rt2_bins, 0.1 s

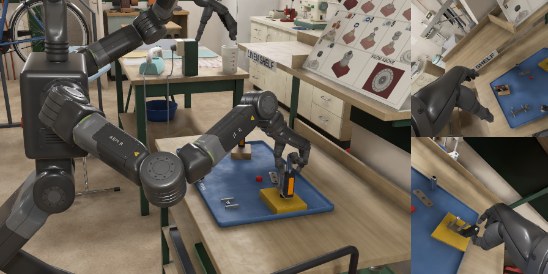R 595 -341 129, 2 0 -100, 100 2 2, 19, tips 15 23 124, 15 71 125, 6 44 74, -10 39 65, -22 39 59. L 498 47 425, 0 0 -100, -100 0 0, 96, tips 15 12 123, 21 -106 124, 4 -106 125, -13 -107 122, -28 -104 102. Base. Camera 82 -1329 638, 25 90 -36, 96 -27 1

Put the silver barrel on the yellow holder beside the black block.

0 128 128 135 128 128 128 205 128 128 128 128 128 128 128 128 128 128 128 128 128 128 128 128 128 128 128 128 128 0 128 128 128 128 128 128 128 128 128 128 128 128 128 128 128 128 128 128
